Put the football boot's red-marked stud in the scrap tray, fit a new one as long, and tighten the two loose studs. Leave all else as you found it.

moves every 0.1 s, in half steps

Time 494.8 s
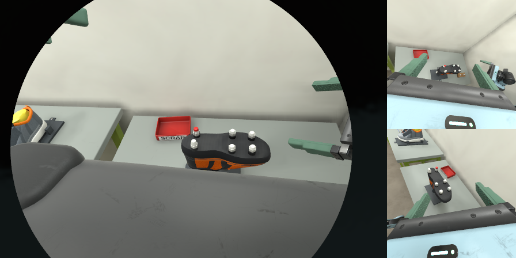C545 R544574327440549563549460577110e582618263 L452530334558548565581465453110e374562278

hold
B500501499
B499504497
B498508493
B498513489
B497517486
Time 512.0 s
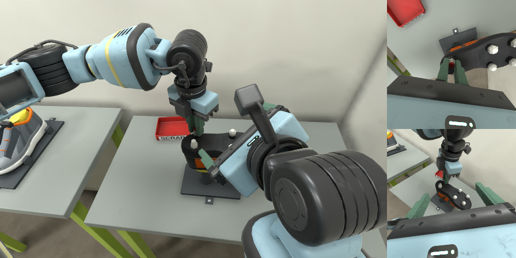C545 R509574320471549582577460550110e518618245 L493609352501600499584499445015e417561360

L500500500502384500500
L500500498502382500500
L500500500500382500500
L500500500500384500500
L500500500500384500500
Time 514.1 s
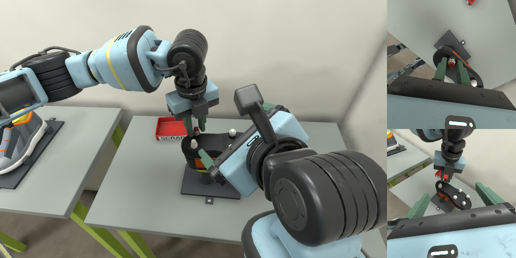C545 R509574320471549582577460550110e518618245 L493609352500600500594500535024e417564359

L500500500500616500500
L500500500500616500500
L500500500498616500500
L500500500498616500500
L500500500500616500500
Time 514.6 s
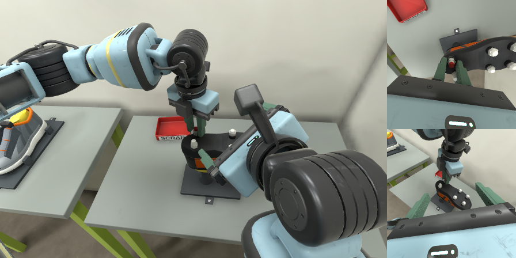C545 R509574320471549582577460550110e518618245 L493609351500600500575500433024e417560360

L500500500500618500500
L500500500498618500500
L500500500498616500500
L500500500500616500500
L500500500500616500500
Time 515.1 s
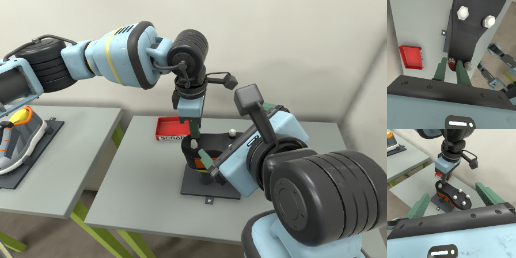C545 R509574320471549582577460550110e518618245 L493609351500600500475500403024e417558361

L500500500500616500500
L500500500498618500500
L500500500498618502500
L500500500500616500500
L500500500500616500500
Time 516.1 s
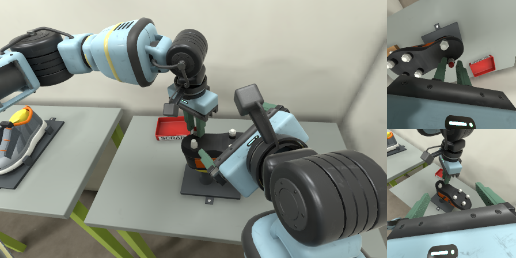C545 R509574320471549582577460550110e518618245 L493609351500600500430500572024e416554362

L500500500500548502500
L500500500500520500484
L500500500500506500500
hold
hold
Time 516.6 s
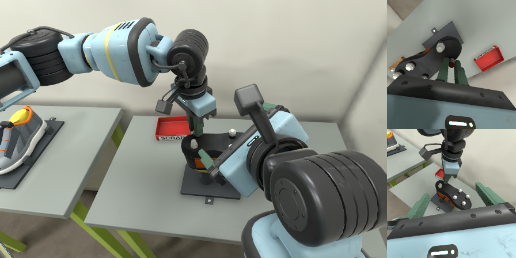C545 R509574320471549582577460550110e518618245 L493609351500600500442500581015e417553361

L500500500500474500500
L500500500500428500500
L500500500500394498500
L500500500500386498500
L500500500500384500500
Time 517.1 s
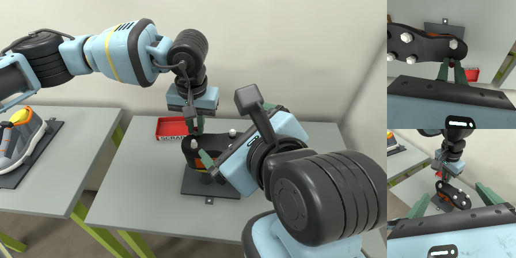C545 R509574320471549582577460550110e518618245 L493609351500600500401500517015e417554361

L500500500502384500500
L500500500502382500500
L498500500502384500500
L498500500502384500500
L498500500502382500500
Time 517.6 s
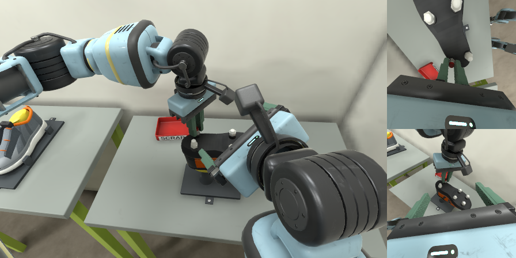C545 R509574320471549582577460550110e518618245 L493609351500600500440500420015e417557361

L498500500500384500500
L500500500500384500500
L500500500502384500500
L498500500502384500500
L498500500500384500500
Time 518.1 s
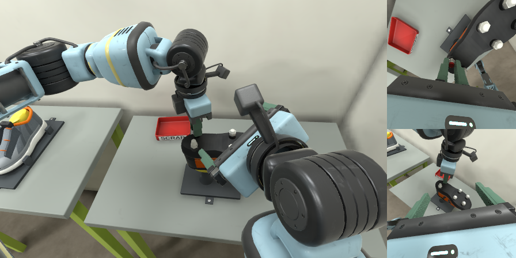C545 R509574320471549582577460550110e518618245 L493609351500600500543500410015e417559361

L500500500500384500500
L500500500502382500500
L500500500502382500500
L500500500500384500500
L500500500502384500500
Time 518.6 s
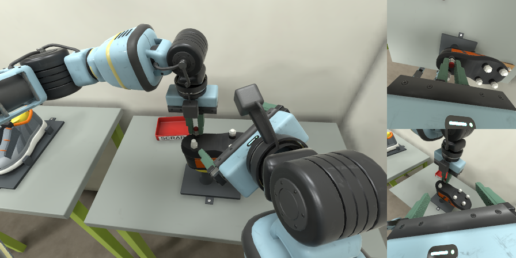C545 R509574320471549582577460550110e518618245 L493609352500600499600500496015e417562360

L500500500502382500500
L500500500502384500500
L500500500502384500500
L500500500502384500500
L500500500500410500500
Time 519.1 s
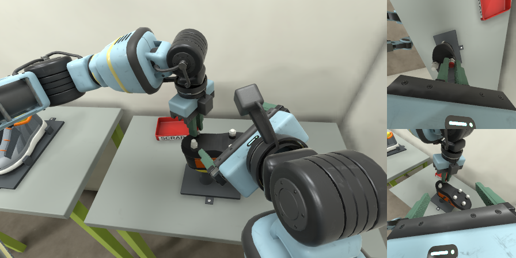C545 R509574320471549582577460550110e518618245 L493609352500600500551500586015e418566359

L500500500500456500500
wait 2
L500500500500500500500
hold
L500500500500500500510
L500500500500500500509
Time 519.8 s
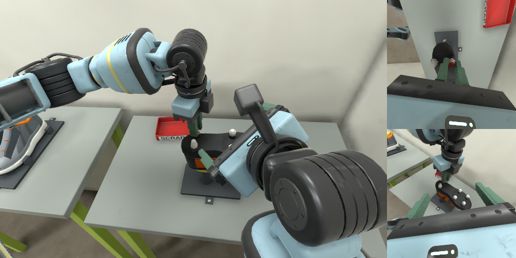C545 R509574320471549582577460550110e518618245 L493609352500600500542500591023e418567358

hold
hold
L500500500500526500500
L500500500500572500500
L500500500500604502500
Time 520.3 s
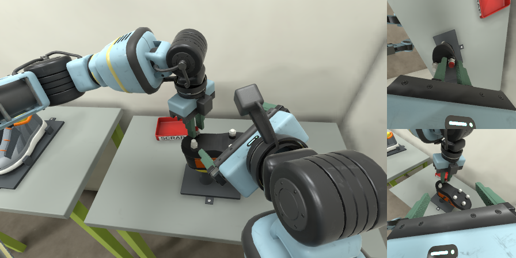C545 R509574320471549582577460550110e518618245 L493609352500600500570500571024e417566359

L500500500500614502500
L500500500498616500500
L500500500498616500500
L500500500500618500500
L500500500500618500500
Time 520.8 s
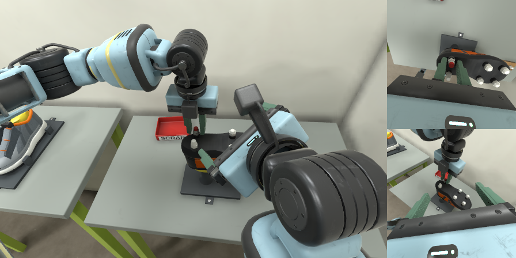C545 R509574320471549582577460550110e518618245 L493609351500600500596500470024e417562360

L500500500498616500500
L500500500498616500500
L500500500500616500500
L500500500500616500500
L500500500500616500500
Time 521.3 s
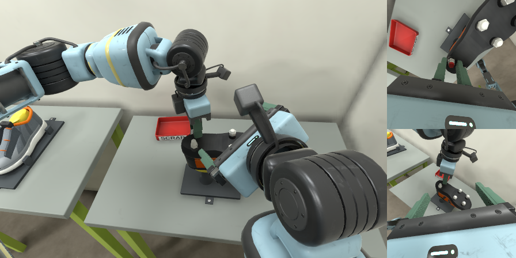C545 R509574320471549582577460550110e518618245 L493609351500600500518500402024e417559361

L500498500500618500500
L498500500498616502500
L498500500498616502500
L500500500498616500500
L500500500500618500500
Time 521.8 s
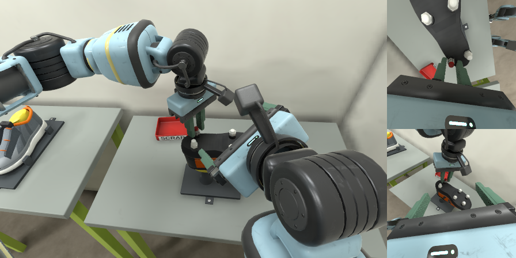C545 R509574320471549582577460550110e518618245 L493609351500600500421500438024e417556361

L500500500500618500500
L500500500498616500500
L500500500498616500500
L500500500500616500500
L500500500500614500500
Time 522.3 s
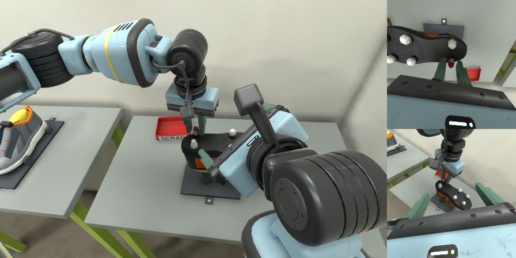C545 R509574320471549582577460550110e518618245 L493609351500600500409500541024e417554361

L500500500498608502500
L500500500498584502500
L502500500500548500500
L500500500500520500484
L500500500500506500500
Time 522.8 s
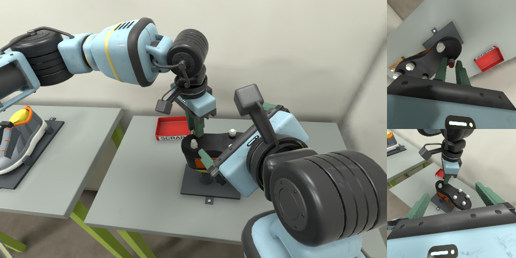C545 R509574320471549582577460550110e518618245 L493609351500600500442500582016e417553361

hold
hold
L500500500500474500500
L500498500500428500500
L500498500502394500500
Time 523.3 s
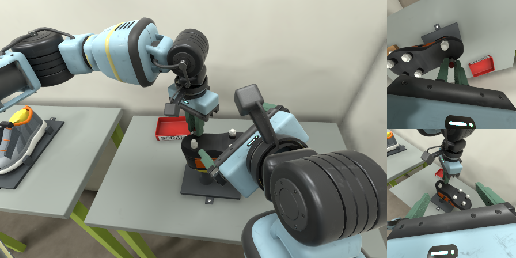C545 R509574320471549582577460550110e518618245 L493609351499600500418499557015e417554361

L500498502502384498500
L500496502502384498500
L500496502502382500500
L500496502502384500500e500498500
L498496500502384500500
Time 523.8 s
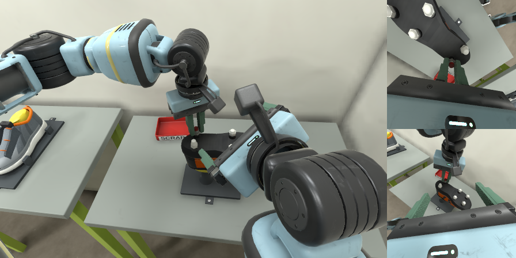C545 R509574320471549582577460550110e518618245 L493609351500600499412499453015e417555361

L498496500502384500500
L498496500502384500500
L498496500502382500500
L498496500502382500500
L498496500502384502500
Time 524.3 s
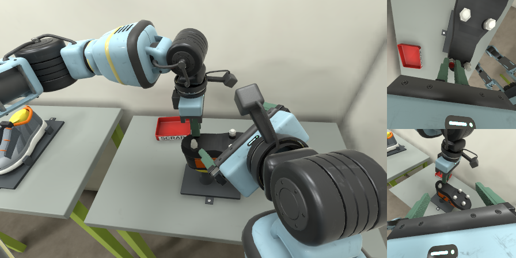C545 R509574320471549582577460550110e518618245 L494609351501600499501499400015e417557361

L498496500502384502500
L498496500502384502500
L498496498502384500500
L498496498502382500500
L498496498500384502500
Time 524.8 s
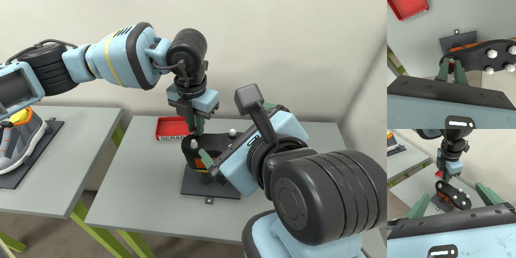C545 R509574320471549582577460550110e518618245 L493609352501600500589499455015e416560361

L498496498500384502500
L500496498500384500500
L500496498500384500500
L500496498500384500500
L500496498500382500500
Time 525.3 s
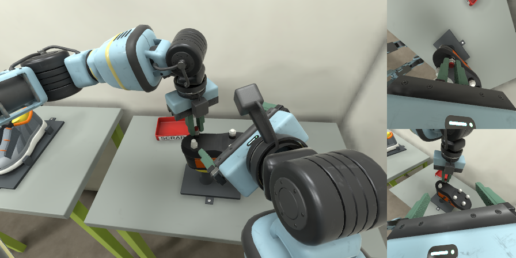C545 R509574320471549582577460550110e518618245 L493609352501600500582499558015e417563360

L500496498500382500500
L500496498500410500500
L500496500500456500500
L500496500500488500500
hold
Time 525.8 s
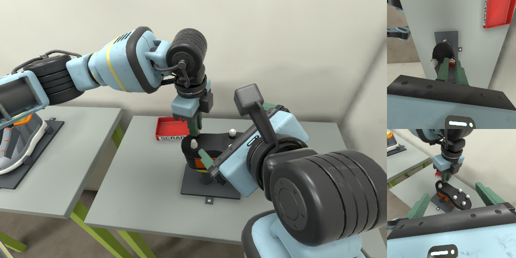C545 R509574320471549582577460550110e518618245 L493609352500600500541500591015e417566359

hold
L500500500
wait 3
L500500500500500500510
L500500500500500500509
hold
hold
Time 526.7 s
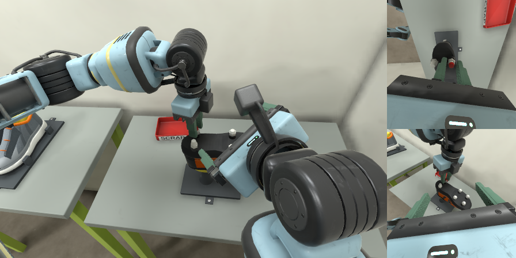C545 R509574320471549582577460550110e518618245 L493609352500600500541500591024e417566359

L500500500500518500500
L500498500500562500500
L500496500500600502500
L500496500500614502500
L500500498500616500500
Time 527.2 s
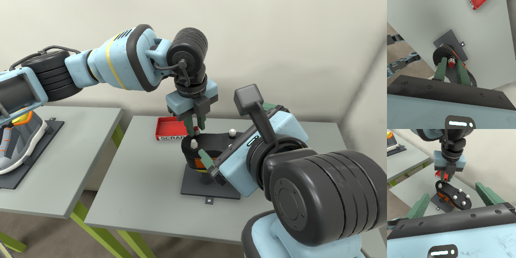C545 R509574320471549582577460550110e518618245 L493608352500600500587500549024e417563360

L500500500498618500500
L500500500498618500500
L500500500500616500500
L500500500500616500500
L500500500500616500500
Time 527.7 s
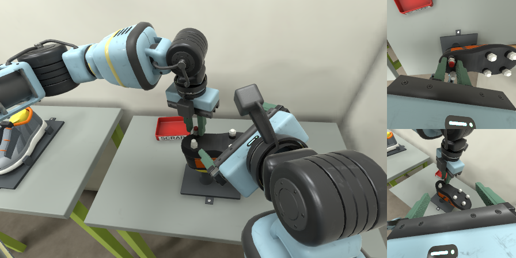C545 R509574320471549582577460550110e518618245 L493608351500600500584500445024e417560361

L500500502498618500500
L500500500498618500500
L500500500500616500500
L500500500500616500500
L500500500500618500500
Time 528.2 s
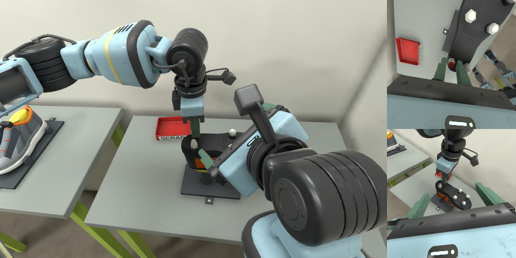C545 R509574320471549582577460550110e518618245 L493608351500600500490500401024e417557361

L500500500500616500500
L500500500498616502500
L500500500498616502500
L500500500500618500500
L500500500500616500500
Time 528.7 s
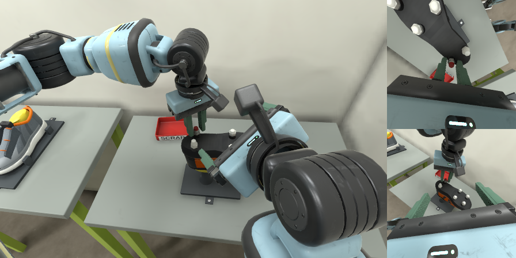C545 R509574320471549582577460550110e518618245 L493609351500600500407500463024e417555361

L498500500498616500500
L500500500498616500500
L500500502500616500500
L500500500500610500500
L500502500500590502500
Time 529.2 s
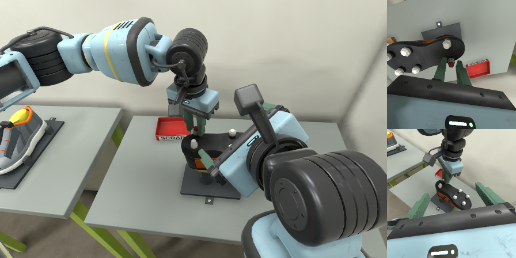C545 R509574320471549582577460550110e518618245 L493609352500600500423500564024e416553362

L500502500500554502500
L500500500500524500484
L500498500500508500500
hold
hold
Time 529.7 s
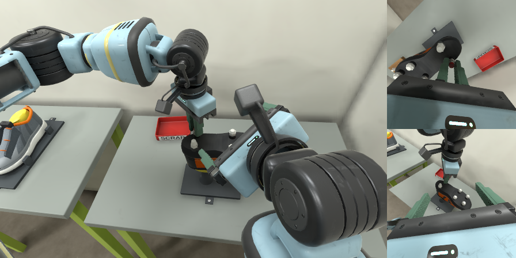C545 R509574320471549582577460550110e518618245 L493609351500600501442499582015e417553361

L500498500500482500500
L500498500500436500500
L500498500500400498500
L500496500500386498500
L500496500500384500500
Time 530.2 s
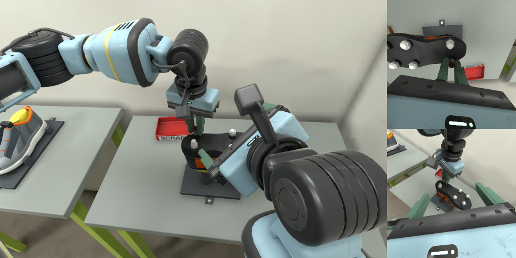C545 R509574320471549582577460550110e518618245 L493609351500600500405500531015e417554361

L500494500502384500500
L500494500502382500500
L498494500502382498500
L498494500502384500500
L498494500502384500500
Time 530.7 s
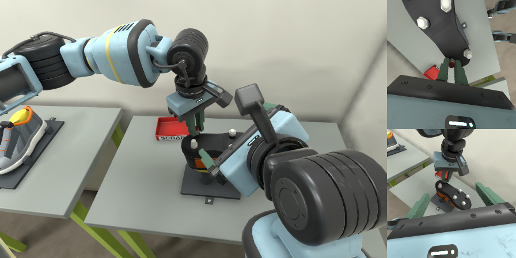C545 R509574320471549582577460550110e518618245 L493609351500600499428499430015e417556361

L498494500502384500500e500498500
L498494500502384500500
L498494500502384500500
L498494500502384502500
L498494500502382502500
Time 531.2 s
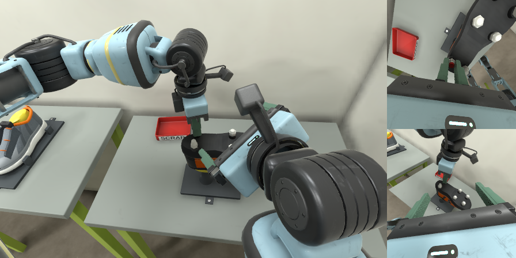C545 R509574320471549582577460550110e518618245 L493609351500600499528499404015e417558361

L498494500502382500500
L498494500502384500500
L500494500500384502500
L500494498500384502500
L500494498502384500500
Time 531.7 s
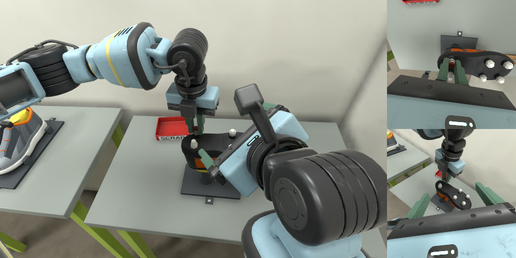C545 R509574320471549582577460550110e518618245 L493609352500600500598500481015e417561360

L500494498502382500500
L500494500500382500500
L500494500500384500500
L500494500502384500500
L500494500502402500500
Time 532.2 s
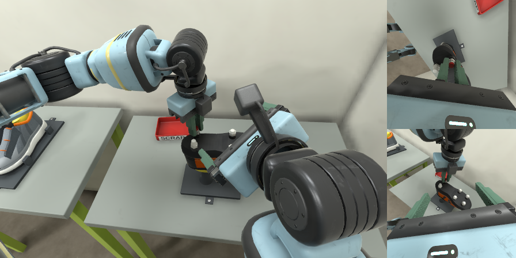C545 R509574320471549582577460550110e518618245 L493609352500600500562500578015e417564359

L500494500500446500500
L500494500500482500500
hold
hold
L500500500
hold
